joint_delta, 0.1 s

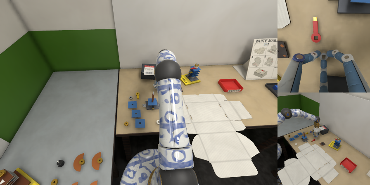R joints 11 54 -14 64 13 63 -75, 628 -184 29, 0 0 -100, 65 76 0, 20, tips 0 -18 146, 15 9 146, -15 9 146. Torso joints 486. Base. Head -15 47. Camera 18 131 690, 66 -17 -73, -26 -97 0

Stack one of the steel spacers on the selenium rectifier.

R491448496520491532511485t500504498i494497497m506496497 B500500500
